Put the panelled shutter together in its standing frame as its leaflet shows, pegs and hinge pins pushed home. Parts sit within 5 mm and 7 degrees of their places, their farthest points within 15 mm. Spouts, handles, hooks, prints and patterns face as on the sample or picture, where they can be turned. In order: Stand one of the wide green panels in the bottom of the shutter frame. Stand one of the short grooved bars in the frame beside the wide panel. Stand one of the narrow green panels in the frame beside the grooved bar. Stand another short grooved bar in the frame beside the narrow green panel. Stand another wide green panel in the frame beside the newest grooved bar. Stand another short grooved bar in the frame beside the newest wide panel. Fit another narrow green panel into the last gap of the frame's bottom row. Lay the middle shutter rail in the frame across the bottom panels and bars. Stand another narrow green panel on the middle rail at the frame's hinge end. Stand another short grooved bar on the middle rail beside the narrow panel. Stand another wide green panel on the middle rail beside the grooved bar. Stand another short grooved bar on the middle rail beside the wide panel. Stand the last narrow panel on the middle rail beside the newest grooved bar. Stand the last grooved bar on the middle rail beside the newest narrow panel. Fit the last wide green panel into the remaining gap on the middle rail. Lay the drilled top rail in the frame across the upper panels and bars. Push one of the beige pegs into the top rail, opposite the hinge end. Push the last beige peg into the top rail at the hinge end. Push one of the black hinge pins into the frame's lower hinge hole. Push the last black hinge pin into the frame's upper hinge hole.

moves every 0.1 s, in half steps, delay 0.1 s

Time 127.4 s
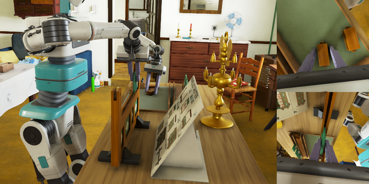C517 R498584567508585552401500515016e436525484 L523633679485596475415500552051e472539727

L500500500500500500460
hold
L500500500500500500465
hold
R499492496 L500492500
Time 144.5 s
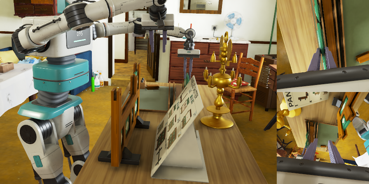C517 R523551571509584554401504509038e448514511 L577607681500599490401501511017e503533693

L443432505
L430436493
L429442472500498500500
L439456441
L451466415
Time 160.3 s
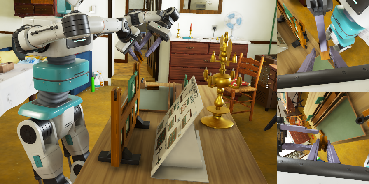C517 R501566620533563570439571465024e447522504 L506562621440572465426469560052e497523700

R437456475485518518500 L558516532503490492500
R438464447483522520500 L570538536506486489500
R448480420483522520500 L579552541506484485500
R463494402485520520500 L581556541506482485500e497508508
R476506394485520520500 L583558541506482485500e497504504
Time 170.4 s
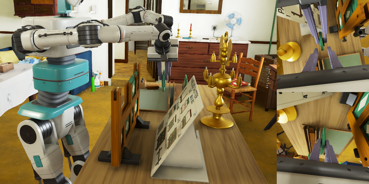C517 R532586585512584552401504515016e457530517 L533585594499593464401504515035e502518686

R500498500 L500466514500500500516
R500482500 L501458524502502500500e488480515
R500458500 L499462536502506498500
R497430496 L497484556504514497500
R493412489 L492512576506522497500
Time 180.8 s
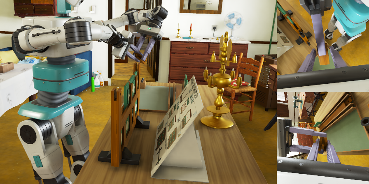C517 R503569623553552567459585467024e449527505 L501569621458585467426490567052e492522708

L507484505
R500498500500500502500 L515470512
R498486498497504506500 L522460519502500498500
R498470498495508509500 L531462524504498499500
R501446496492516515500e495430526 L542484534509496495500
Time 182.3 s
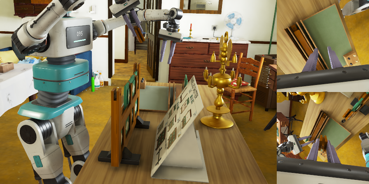C517 R501536602542585533416550478024e440497514 L542581656485599503410485540036e494520703

R487504389492514517500 L578546569529486482500e516500474
R486504391492514517500 L578546569529486482500e520506468
R486504391492514517500 L580546569531486480500e525516463
R486502391492514515500 L578546569531486482500e526520457
R487502389492514515500 L576544567529486482500
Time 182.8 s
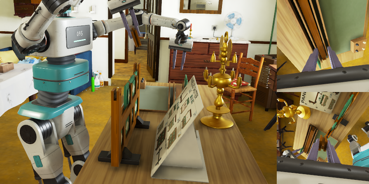C517 R497536571532592522407535487024e431500501 L563594676499595530403491524036e500522695

R487502389492514515500 L568544562524488483500e524538459
R486502391492514517500 L555542554520490485500e521542466
R486500393492514517500 L533538537511494491500e511536481
R486500391492514515500 L513530520505498495500e504522497
R484500391490514515500 L505516509
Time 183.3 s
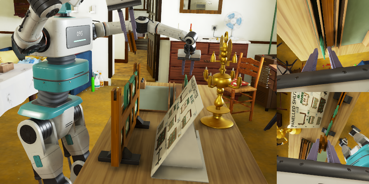C517 R493537541520597512402520498024e424502493 L578605692505587549401499512036e506532684

R484502391490514515500e477488493 L502506502
R486506393492514515500e474478499
R486510395492514515500e477478503
R488532406492512513500e482490498
R490556424492510511500e487510488
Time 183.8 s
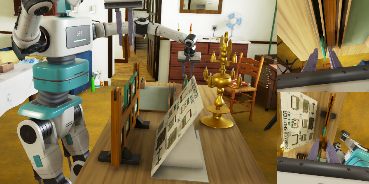C517 R489538511506600504401506510024e418500491 L579607693506586550401501512036e506533684

R494580451495506507500
R497596473497504504500
R499604490
R500604498
R501592506
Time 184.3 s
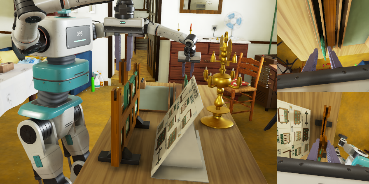C517 R488561499500600500401500515024e415508485 L579607693507586550401501512036e506533685

R502576512
R502554514
R502534512
R501516508
hold
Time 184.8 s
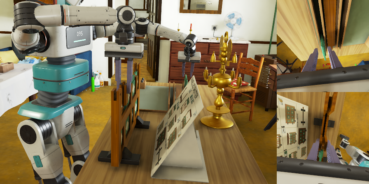C517 R488579501500600500401500516024e416515482 L579607693507586550401501512036e506533685

hold
hold
hold
R501504504 L499516508500500502500
R501508508 L500532518
R502508514 L501544524
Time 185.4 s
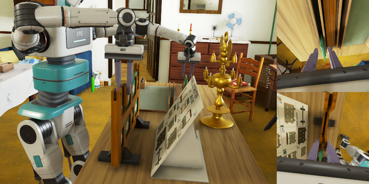C517 R488581502500600500401500515024e416515482 L579610694506587550401500512036e506534684

R504506517 L502546529
R502510514 L503538523
R501516510502498500500e502496502 L502526514
R499520504 L501512506
R499518504 L500504502
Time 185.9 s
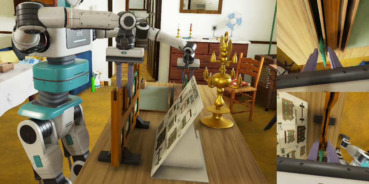C517 R489584505500600500401500515024e417515483 L579619699506587550401500512036e506539685

R497520504
R496518503
R496520503
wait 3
R498510502
R500502502502500502523 L502500498500500500464
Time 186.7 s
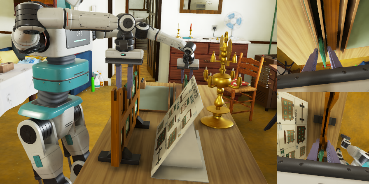C517 R489585505501600500401501515024e417515483 L579620700506587550401500512036e506540685

R500500502
hold
hold
R500498500
hold
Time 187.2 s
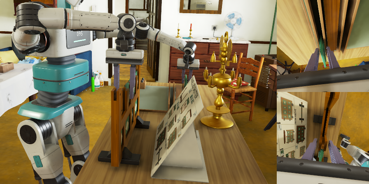C517 R489585506500600500401500515047e417515483 L580619700506587550401500512018e506540685

R500496500 L498498500
R500484500 L498486502
R500468498 L500470502
R500450500 L500454500
R502440502500496498500 L500444498
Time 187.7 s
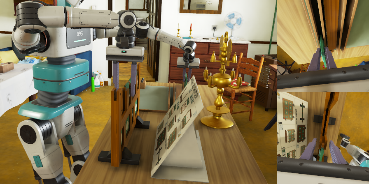C517 R489581505500600501401500515047e417514483 L580616700506587550401500512017e506538686

R511440510501488494500 L498438498
R520442515503480492491 L495438493500504500500
R530442520503474490500 L487448478502512500500
R533440525504470488500 L475462458504520499500
R533440527504468488500 L467468443506528497500
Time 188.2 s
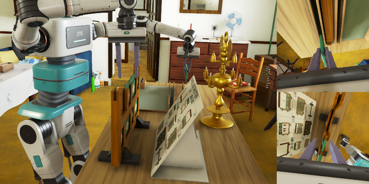C517 R493565508505600503400505501047e418509486 L578601697508587549401500516017e503530690

R533440527504468486500 L461468432506534497500
R535444527504470486500 L457470426506536497500e481470524
R539450527504470486500 L455470425506536499500e484472516
R544462532504468486500 L455470425508536499500e489478509
R547476539504468486500 L458470424508536497500e494480499
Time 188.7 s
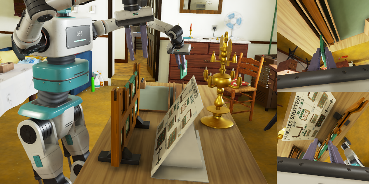C517 R503549516515598510406518472038e423505491 L568592679528583549412502547017e498522698

R551492541504470486500 L458470424506536497500e494478497
R551504541504470488500 L458470424506536499500
R546508536503476490500 L458470424506536499500
R536512529503482492500 L458470424508536497500
R524518517501490494500 L458468424508538497500
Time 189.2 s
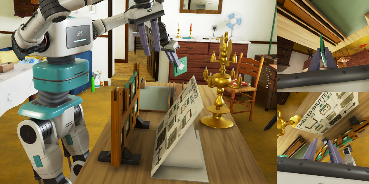C517 R516547527522596519420528447038e432506497 L556583658546578542433500574017e496516697

R511522510 L456468422506538497500
R503514504500500498500 L456470422506536497500e500470472
L456470423506536497500
R500500498 L458472420506536497500
L460474418506536497500
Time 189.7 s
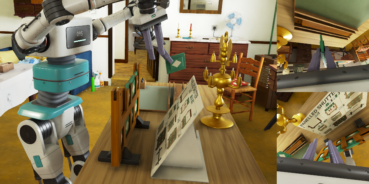C517 R519550530523595520423531444038e434509497 L544575636562573528463496593017e496509691

L465478415508536497500
L469482413506536497500
L474488410506538497500e502480452
L476490406506538497500e503482448
L478492404506536497500e503486446
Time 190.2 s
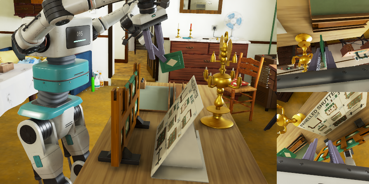C517 R519550530524595520423531444038e434509497 L535569612571570509497489599017e498503678

L478494404506536497500
L478494404506538497500
L478494404507538495500
L478494404507538495500
L476494404506538497500
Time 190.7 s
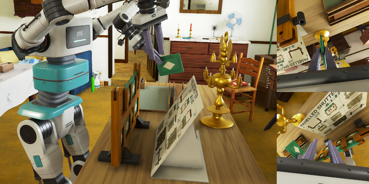C517 R519550530524595520423531444038e434508497 L529567586573568489531482593017e498500663

L476492404504538497500
L476494406504536497500
L474494406506536497500e494500457
L474494406507538495500e492500457
L477494412505536495500
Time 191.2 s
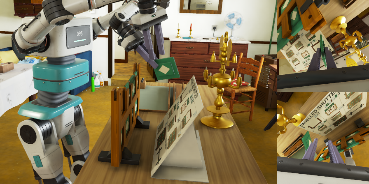C517 R519550530524595520423531444038e434509497 L522566559567567469561475575017e498501650

L480494423504530497500
L486496442502522498500
L489498462502516498500
L494498483
hold
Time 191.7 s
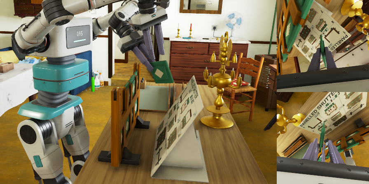C517 R519550530524595520423531444038e434508497 L518565540559567455577469556017e497503641

hold
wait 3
L502500502
hold
hold
hold
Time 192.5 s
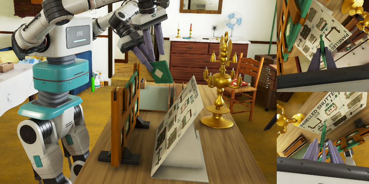C517 R519550530524595520423531444038e434509497 L518565540559567455577469556017e497503641

R504512503
R505522505
R509532505
R509534505
R509536507
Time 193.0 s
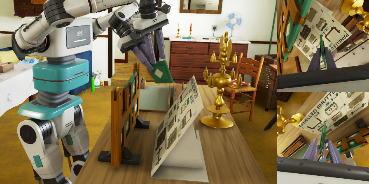C517 R521556530523595520423531444038e435510497 L518565540559567455577469556017e497503641

R509536505502500502500
R509530505
R507522505
R502512502
hold
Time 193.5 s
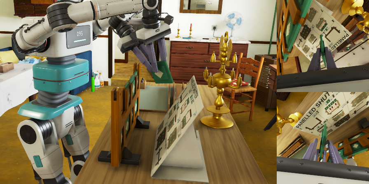C517 R523564532522595521423530444038e437514497 L518565540559567455577469556017e497503641

hold
R500500500500500500462
hold
hold
hold
hold
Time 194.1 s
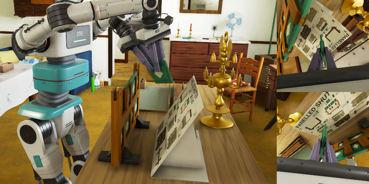C517 R523564532523595521423530444017e437514497 L518565540559567455577469556017e497503641

hold
L500500500498500500519
hold
L500500500500500500500
hold
L500500500
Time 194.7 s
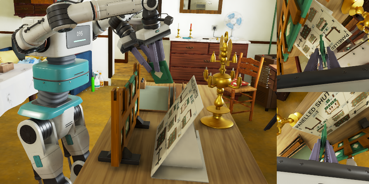C517 R523564532522595521423530444017e437514497 L518565540559567455577469556036e497503641

hold
L498498502
L489488509
L478476517
R500498500 L472468527500498502500
R498498498 L472466529497494504500
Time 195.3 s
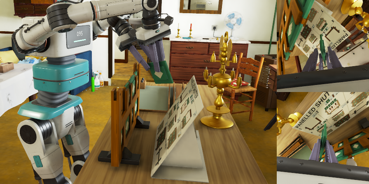C517 R523564532522595521423530444017e437514497 L515562542559567455577469556036e496501643

R489492490502504502500 L482478530497484506500
R479486479503512506500 L492492527495476509464
R461476462505522511500e472482484 L498498528492470511500
R448468451506528513500e462478479 L502500533492468513500
R439466443508530515500 L499500534492466513500
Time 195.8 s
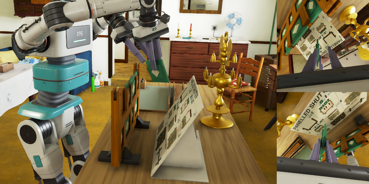C517 R518561527520596521417528452017e433512494 L511557550562569462568477570036e494497645

R437468441510532517500 L499500534490464513500
R437474441510532519500 L499500534490466513500
R437482441508532519500 L499500534492466513500
R435492441508534517500 L499500534492466513500
R435498439508532517500 L499500534492466513500
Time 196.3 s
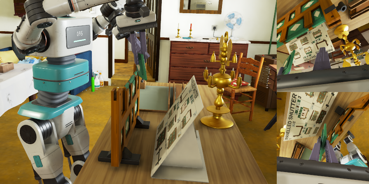C517 R501553511512596524403516482017e422510487 L511557560563574476544492590000e493496646

R437502439508530517500 L499500534492466513500
R443508444508530517500 L497500534492464515500e495492505
R460514452506524513500 L497500534490464515500
R479516461505516509500 L498500532490466513500
R500520472501508504500 L497502534492466513500
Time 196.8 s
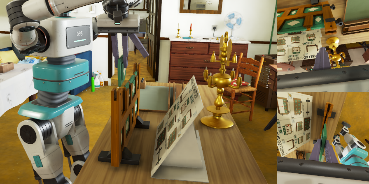C517 R486554495505596529401502511017e411513481 L510557569558581490512504599000e493494648

R515520482500502502500 L497500534492466513500
R513512492 L498500532492466513500
L498500532492466513500
L496502532490466513500
L497502534490466513500
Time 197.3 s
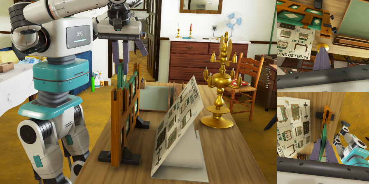C517 R487558491504595529401500515017e413515481 L510557578549587500479512597000e494495651

L505510535492466515500
L516518534492466515500
L528532534492466513500
L538544535492466513500
L552556537490466513500
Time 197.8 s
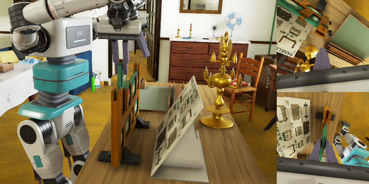C517 R487558491504596529401500515017e413515481 L512561587536593506447515583000e497498658

L562566536490466513500e522538535
L565572539492466513500
L568572537492466513500
L570572538490466511500
L570574538490466511500
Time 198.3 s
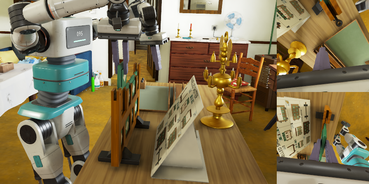C517 R487558491504596529401500515017e413515481 L529579598521597508421512560000e503510667

L568572537490466513500
L570572536490466513500
L570572536490468511500
L568572535492468511500
L559566530493470509500
